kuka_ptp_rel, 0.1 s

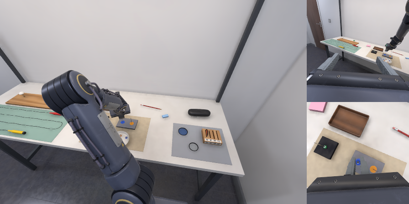R joints 6 31 -72 110 75 23 114, 282 -629 882, 24 -43 -87, -88 -48 0, 13. L joints -5 3 -2 137 98 50 34, 383 32 1104, 47 -87 -13, -88 -47 -1, 110. Torso joints 488. Camera -15 -84 1509, 12 -74 -66, -99 -16 0

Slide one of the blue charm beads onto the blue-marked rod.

R: PTP_REL {A1 2.65, A2 0.44, A3 3.15, A4 0.08, A5 3.91, A6 -1.14, A7 -3.99}
R: GRIP(7.6)
